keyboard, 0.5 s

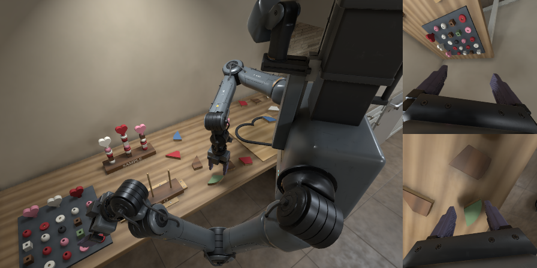R 70 846 750, 0 100 0, 89 0 -45, 62. L -319 604 336, -70 71 9, -1 12 -99, 94. Base. Camera 903, -1 64 77, 100 1 0

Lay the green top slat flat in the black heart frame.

R> a10 f11 s25 e3
